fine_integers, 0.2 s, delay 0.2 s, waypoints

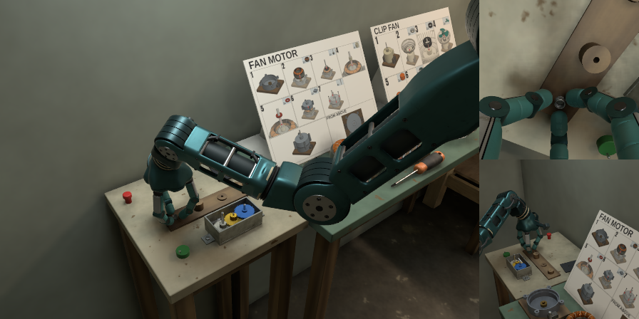R 537 207 22, -1 0 -100, -99 13 1, 18, tips 0 -17 152, 15 9 152, -15 9 153. Base. Camera -24 519 606, 61 -55 -57, -68 -74 -1
53740,20696,2203,20711,-23550,-35,1787,0,-1717,15219,1500,866,15233,-1491,861,15272,0,0,0

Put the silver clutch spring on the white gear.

53681,20648,2166,20733,-23594,-22,788,0,-1206,15220,1100,666,15233,-1068,548,15249,-8,0,-4
